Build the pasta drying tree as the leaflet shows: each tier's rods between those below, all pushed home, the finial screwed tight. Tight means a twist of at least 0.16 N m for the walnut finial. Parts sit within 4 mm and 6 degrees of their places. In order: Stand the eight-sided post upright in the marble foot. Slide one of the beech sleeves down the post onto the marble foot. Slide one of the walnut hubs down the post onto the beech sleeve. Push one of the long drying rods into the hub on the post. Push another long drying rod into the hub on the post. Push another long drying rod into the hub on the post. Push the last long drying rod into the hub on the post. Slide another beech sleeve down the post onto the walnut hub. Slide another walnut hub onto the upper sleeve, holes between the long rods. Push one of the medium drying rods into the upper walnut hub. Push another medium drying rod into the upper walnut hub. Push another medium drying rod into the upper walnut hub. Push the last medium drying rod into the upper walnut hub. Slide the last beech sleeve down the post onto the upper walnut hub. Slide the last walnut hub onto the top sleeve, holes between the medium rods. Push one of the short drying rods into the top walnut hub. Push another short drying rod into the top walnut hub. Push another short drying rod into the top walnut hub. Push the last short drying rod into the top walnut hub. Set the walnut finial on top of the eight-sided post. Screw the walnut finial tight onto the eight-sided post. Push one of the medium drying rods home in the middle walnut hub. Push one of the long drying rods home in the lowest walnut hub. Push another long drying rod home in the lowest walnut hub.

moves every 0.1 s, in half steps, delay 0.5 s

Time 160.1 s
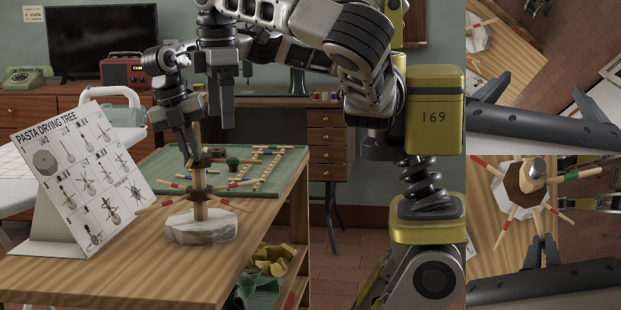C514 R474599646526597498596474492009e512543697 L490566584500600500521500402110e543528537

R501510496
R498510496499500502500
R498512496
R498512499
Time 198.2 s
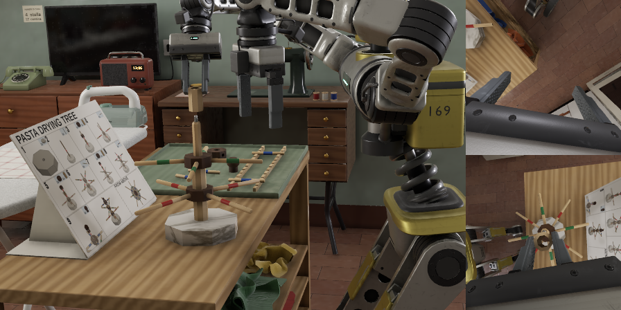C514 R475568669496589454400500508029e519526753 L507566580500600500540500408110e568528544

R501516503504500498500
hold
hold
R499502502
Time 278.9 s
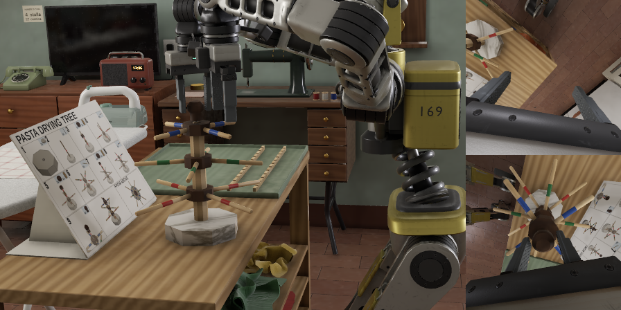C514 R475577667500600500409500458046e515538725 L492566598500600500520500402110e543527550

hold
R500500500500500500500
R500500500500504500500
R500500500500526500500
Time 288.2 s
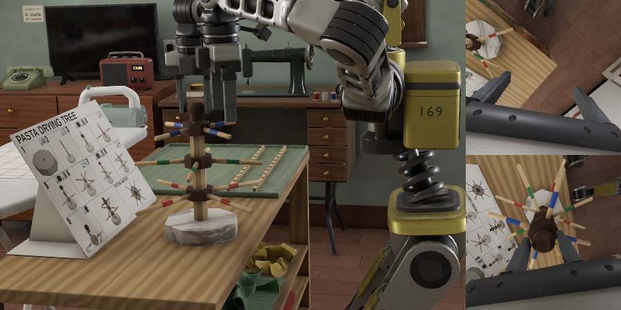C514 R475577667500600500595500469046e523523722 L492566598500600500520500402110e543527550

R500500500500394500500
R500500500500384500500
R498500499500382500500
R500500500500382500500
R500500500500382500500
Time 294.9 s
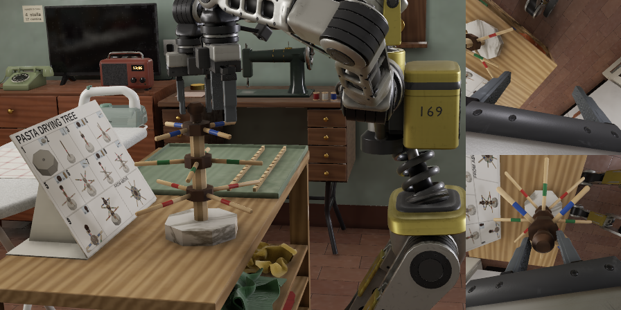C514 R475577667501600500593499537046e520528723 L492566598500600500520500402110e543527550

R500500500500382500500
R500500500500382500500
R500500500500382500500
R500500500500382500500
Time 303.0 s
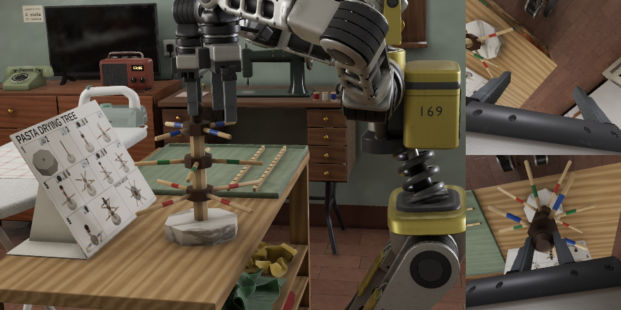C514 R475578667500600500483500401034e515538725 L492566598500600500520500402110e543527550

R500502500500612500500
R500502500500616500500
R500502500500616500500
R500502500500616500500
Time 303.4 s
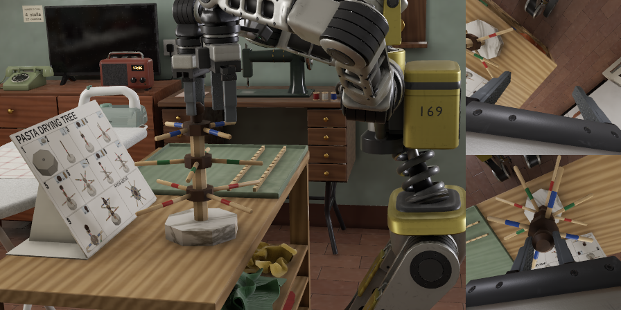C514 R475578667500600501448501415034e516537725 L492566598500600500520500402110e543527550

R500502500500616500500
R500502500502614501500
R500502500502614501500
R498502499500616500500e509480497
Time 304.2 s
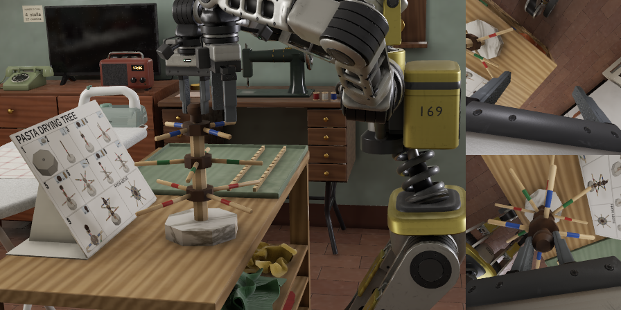C514 R475578667500600500415500553034e517533725 L492566598500600500520500402110e543527550

R500502500502614501500
R499502502502612501500
R499502502502600501500
R499502502501584498500
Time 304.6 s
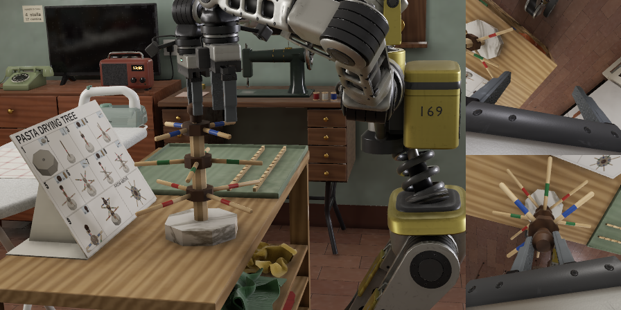C514 R475578667500600500484500599034e519530724 L492566598500600500520500402110e543527550

R500502500501572498500
R500502500500568500500
R500502500500564500500
R499502502500560500500
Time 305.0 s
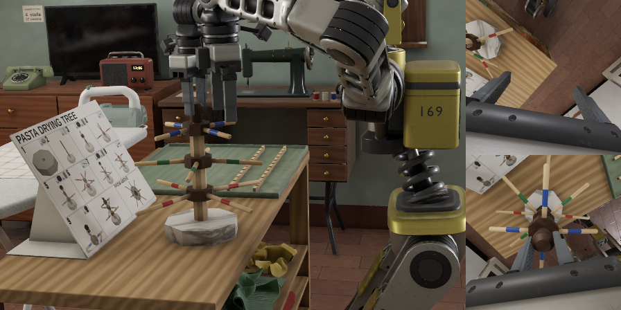C514 R475578667500600500562500578034e521526723 L492566598500600500520500402110e543527550

R500502500500552500500
R500502500500542500500
R500500500500526500500
hold
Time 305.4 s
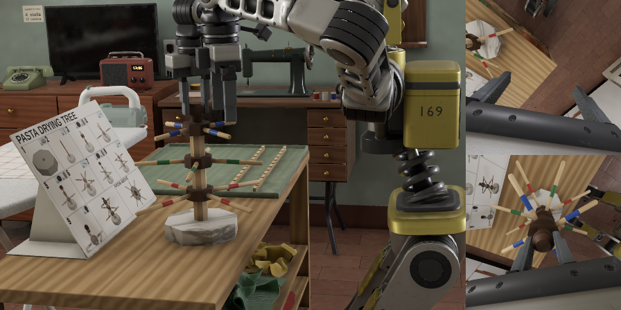C514 R475578667500600500593500536034e522524722 L492566598500600500520500402110e543527550

hold
R500500500500502500514
R500500500500502500511
hold
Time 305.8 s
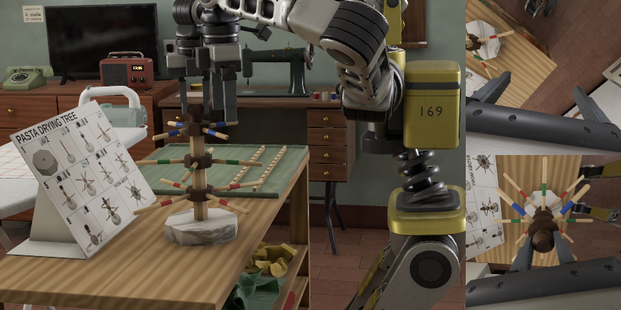C514 R475578667500600500600500503035e523522721 L492566598500600500520500402110e543527550

hold
hold
hold
hold
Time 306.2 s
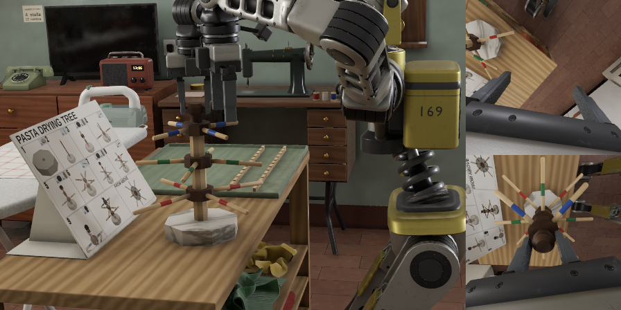C514 R475578667500600500600500502046e524522721 L492566598500600500520500402110e543527550

hold
hold
R500500500500500500479
hold
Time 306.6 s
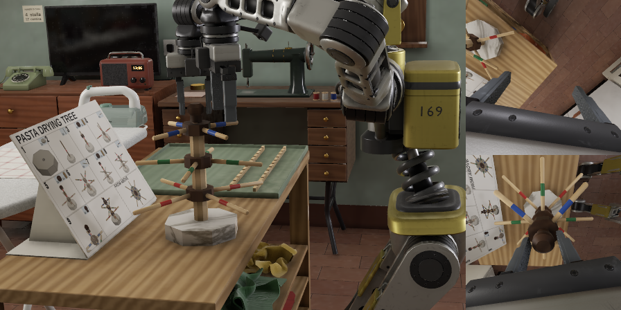C514 R475578667500600500600500502046e524522721 L492566598500600500520500402110e543527550

hold
hold
R500500500500498500500
R500500500500488500500
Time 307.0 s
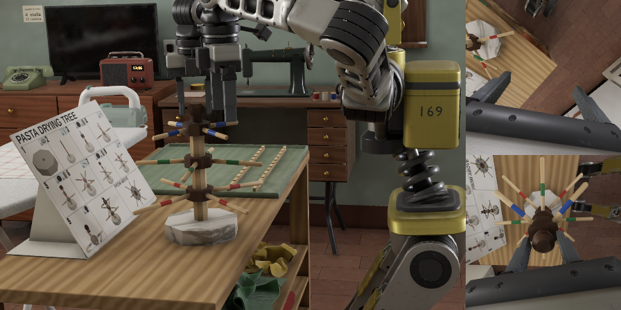C514 R475578667500600500600500502044e524522721 L492566598500600500520500402110e543527550

R500500500500480500500
R500500500500478500500
R500500500500480500500
R500500500500484500500
R500500500500490500500
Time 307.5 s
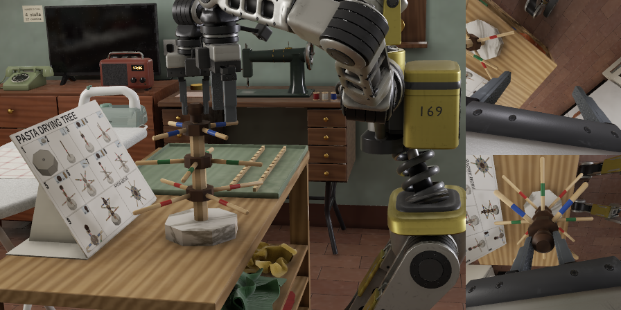C514 R475578667500600500600500503034e523522721 L492566598500600500520500402110e543527550

R500500500500500500500e503494495
R500500500500510500500
R500500500500514500500
R500500500500512500500
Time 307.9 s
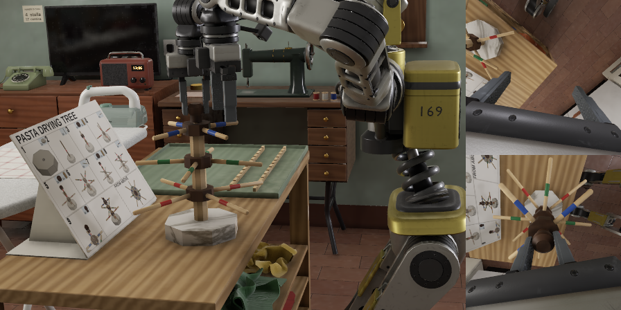C514 R475578667500600500599500517034e523523721 L492566598500600500520500402110e543527550

hold
hold
R500500500500500500525
hold
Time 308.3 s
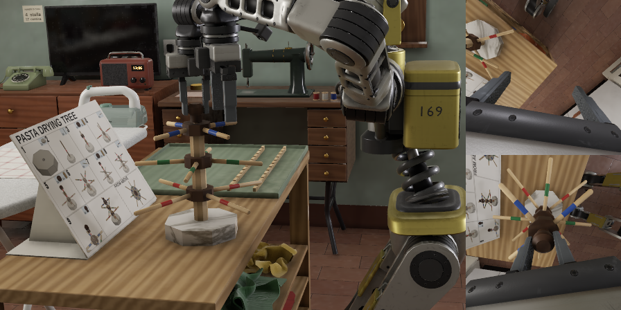C514 R475578667500600500598500518034e523522721 L492566598500600500520500402110e543527550

hold
hold
R500494500
R500472500
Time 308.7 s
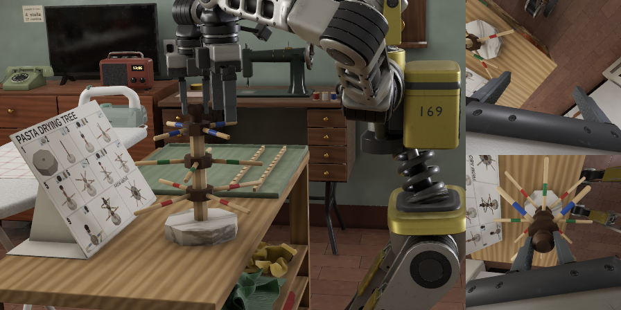C514 R475578667500600500599500513034e524522721 L492566598500600500520500402110e543527550

R503448499
R514432500
R532432500
R562448499
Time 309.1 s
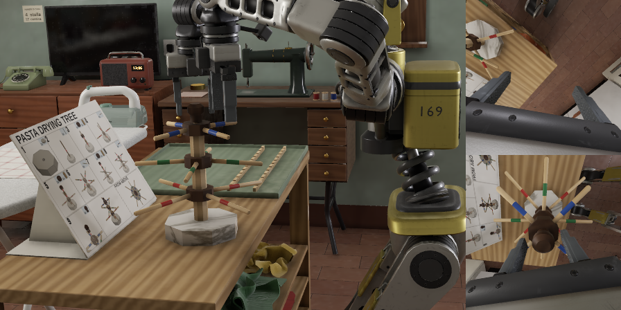C514 R475578667500600500599500513059e524522721 L492566598500600500520500402110e543527550

R583466496
R579480498
R560488500
R532494500
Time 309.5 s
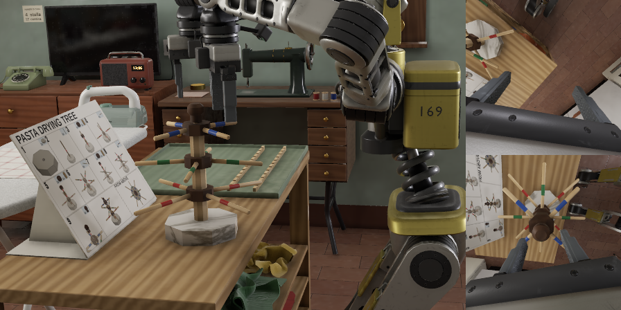C514 R477567667500600500599500513059e526519720 L492566598500600500520500402110e543527550

R510498500
hold
hold
R493518514495504497500
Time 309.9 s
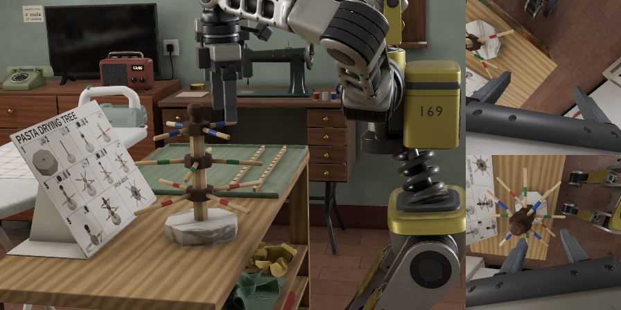C514 R493560667499600500599501513059e533510725 L492566598500600500520500402110e543527550

R485538529489508495500
R474556548482512490500
R469566559478514490500
R466576564476516489500
R468578565476516486471
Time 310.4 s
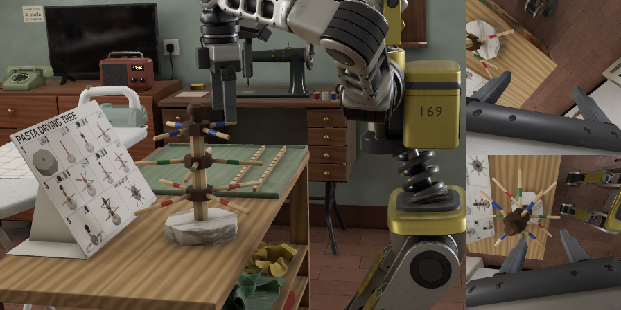C514 R495559667500600500599500513059e534510728 L492566598500600500520500402110e543527550

R466578567474516485500
R466578567476516486500
R466574564479516485500
R469568559480514486500
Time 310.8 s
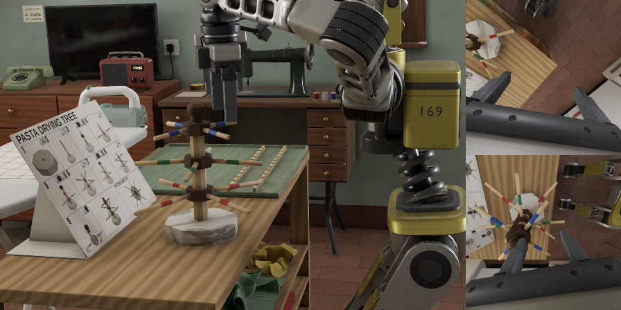C514 R490570676505599488600495505059e532515740 L492566598500600500520500402110e543527550

R476552546484510489500
R485536533490506490500
R491518516495504494500
R497506505498502499500
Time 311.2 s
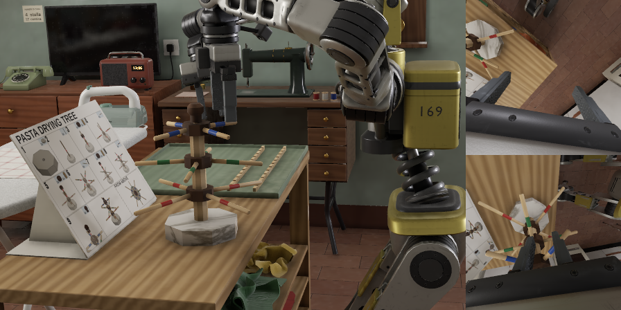C514 R483587690513594469599485495030e529529756 L492566598500600500520500402110e543527550

hold
hold
hold
R504520491
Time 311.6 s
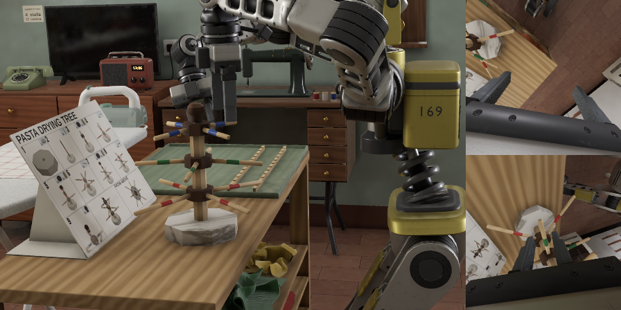C514 R478598700519588456596475490030e528540763 L492566599500600500520500402110e543527550

R509540480499498502500
R507544478
R506532485
R504516491
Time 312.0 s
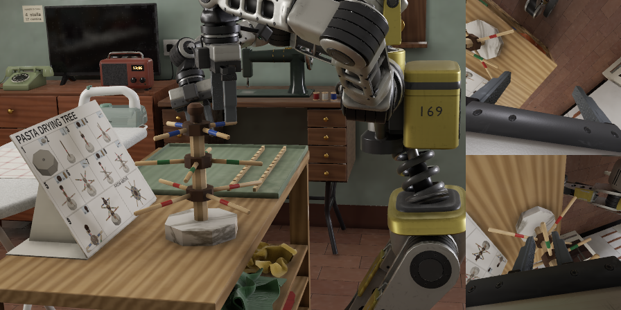C514 R478599701519588456596474489030e528541763 L492566598500600500520500402110e543527550

hold
R500500500
R500500500498500499470
hold
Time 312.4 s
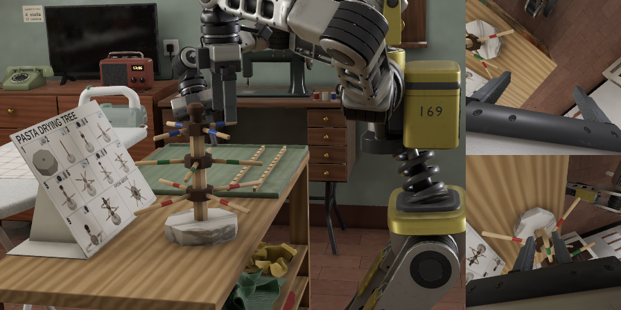C514 R479606697519588455596474490030e526544763 L492566598500600500520500402110e543527550

hold
hold
hold
hold
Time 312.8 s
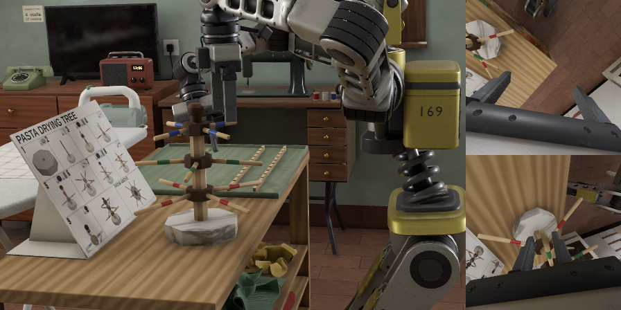C514 R479608696518588455596475490030e526545763 L492566598500600500520500402110e543527550

R499500497
hold
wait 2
R500500500500500500521
hold
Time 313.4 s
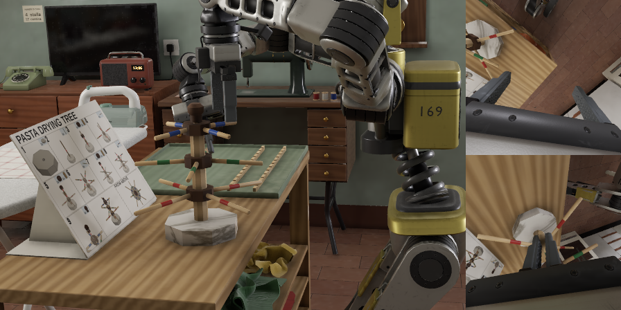C514 R479608696519587455596474490009e526545763 L492566598500600500520500402110e543527550

hold
hold
R498492511
R495476528
R482460534498492506500
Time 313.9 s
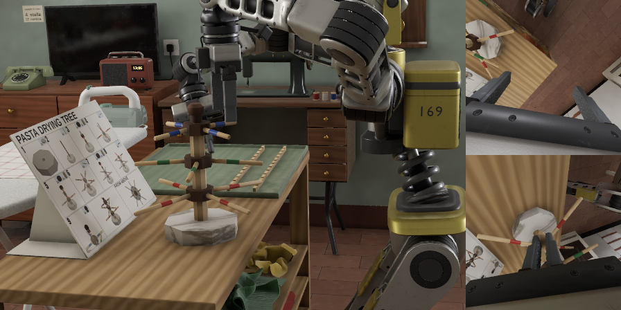C514 R479608696519587455596474490030e526545762 L492566598500600500520500402110e543527550

R465452522495480514500
R448456508494470523500
R432466500494464527500
R429494497491460530500
R436532498491456530500
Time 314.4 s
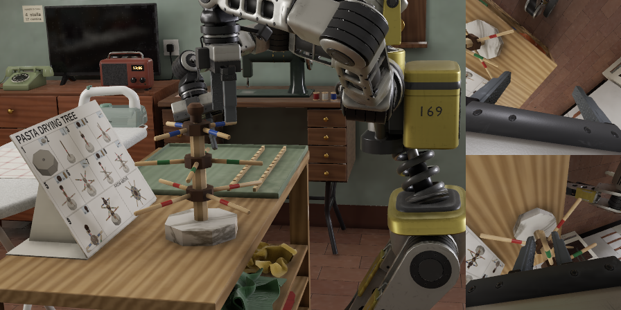C514 R479606699519587455596474490030e527544764 L492566598500600500520500402110e543527550

R446566497492454533500
R452586496492452536500
R461586497493458534500
R471570500496466527500
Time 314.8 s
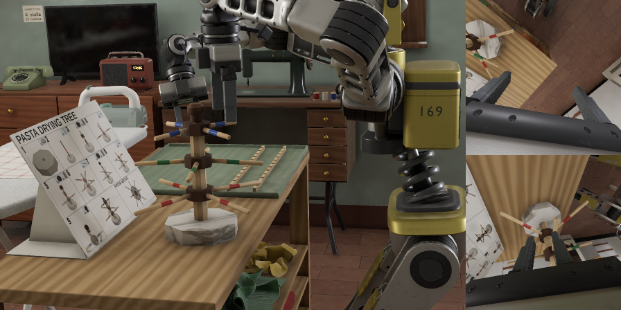C514 R466596702514588454599491514030e522545757 L492566598500600500520500402110e543527550

R483544500498478518500
R493520500
hold
hold
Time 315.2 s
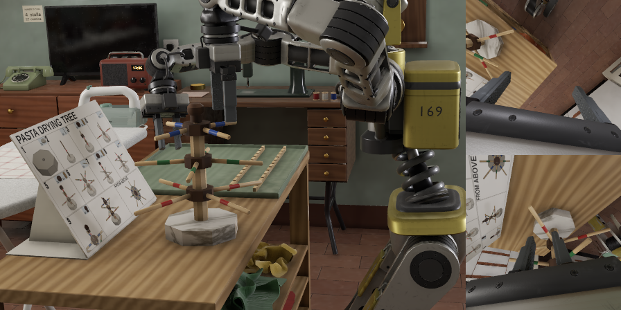C514 R455610701509588453587516547030e517557751 L492566598500600500520500402110e543527550

R501520488
R502538479502500501500
R503542478
R501530484
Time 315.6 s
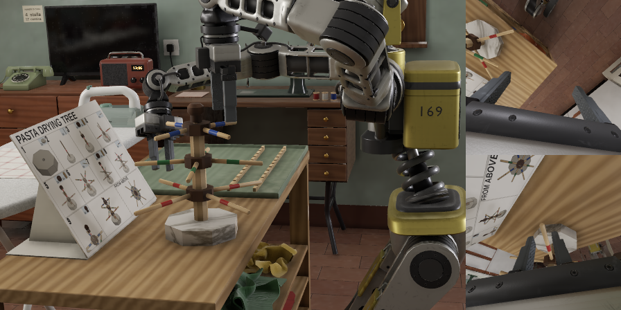C514 R452618701506588452578526557030e517561750 L492566598500600500520500402110e543527550

R501516491
R501506496
hold
R500500500500500500470
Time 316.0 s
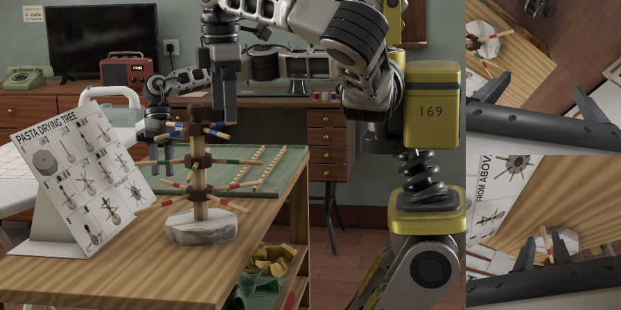C514 R452622699506588453578525557030e516563749 L492566598500600500520500402110e543527550

hold
hold
hold
hold
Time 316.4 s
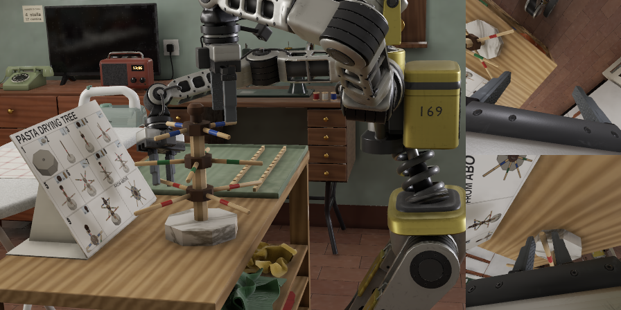C514 R452626696506588453578526557030e516565747 L492566598500600500520500402110e543527550

R497500498500498500500
R496500495500496500500
R493500493500492500500
R491500492500490500500
R491500492500490500500
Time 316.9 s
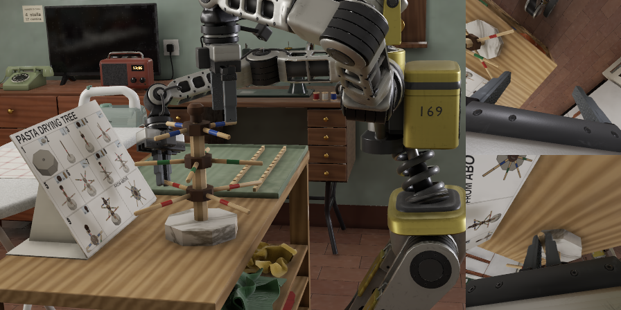C514 R452626696506588453578526557009e516565747 L492566598500600500520500402110e543527550

R493500493500492500500
R495500494500494500500
R496500495499496502500
hold
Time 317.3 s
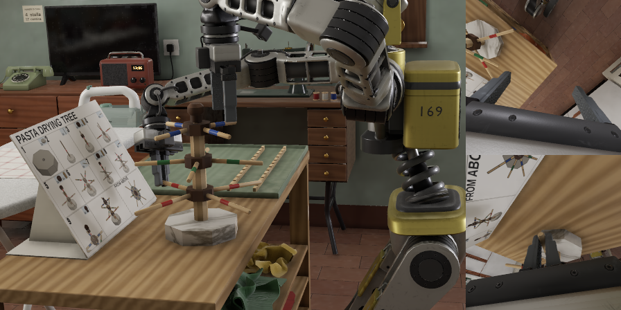C514 R451626695508588453575525561009e515566745 L492566598500600500520500402110e543527550

hold
hold
R502500504501504498500
R504500505501506498500
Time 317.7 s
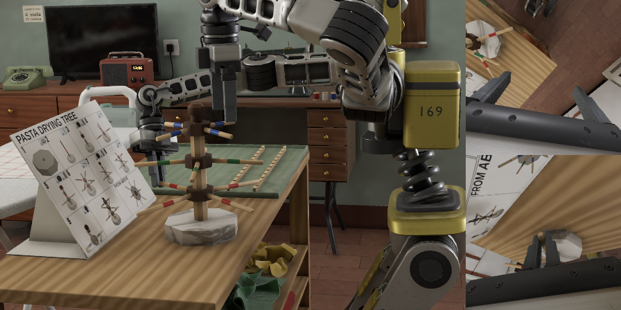C514 R450626694511588454572525565009e513567738 L492566598500600500520500402110e543527550

R505500506500508500500
R507500507500508500500
R507500507500508500500
R505500503500506500500
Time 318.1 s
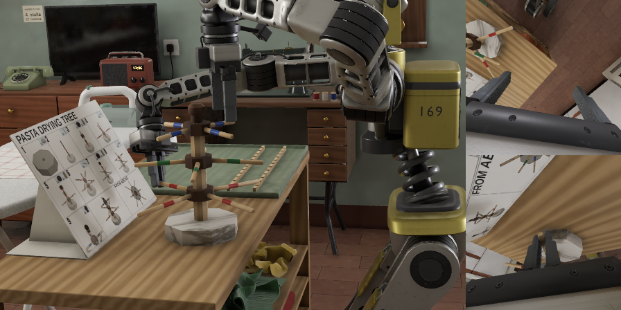C514 R450626694510588454572526565009e513567739 L492566598500600500520500402110e543527550

R503500502
hold
hold
R502500501500502500500
